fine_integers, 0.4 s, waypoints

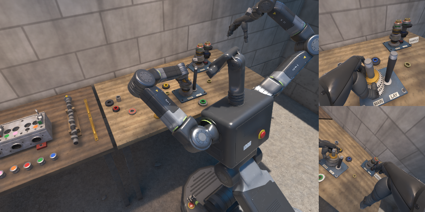R 369 -345 381, 0 0 -100, 100 0 0, 96, tips 15 -12 123, 21 106 124, 4 106 125, -13 107 122, -28 104 102. L 507 -109 119, -9 -49 -87, -99 17 0, 29, tips 16 -18 107, 16 -78 108, 6 -45 63, -10 -43 56, -22 -42 51. Base. Camera -253 606 842, 62 -40 -67, -58 -81 -5
36929,-34477,38110,-22211,-22172,1,9600,1497,-1203,12307,2111,10563,12425,396,10632,12533,-1254,10667,12163,-2814,10435,10223,50738,-10854,11884,17384,-20659,4645,2878,1603,-1781,10701,1574,-7846,10829,627,-4472,6282,-1000,-4304,5578,-2178,-4159,5116,0,0,0

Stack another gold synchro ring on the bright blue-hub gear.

36922,-34491,38102,-22215,-22179,4,9600,1492,-1200,12307,2112,10562,12425,393,10631,12533,-1256,10666,12164,-2816,10434,10224,50732,-10774,11889,17397,-20663,4634,2449,1804,-1883,11400,1575,-7848,11729,627,-4472,6382,-1013,-4333,5553,-2118,-4091,5133,-3,3,-3
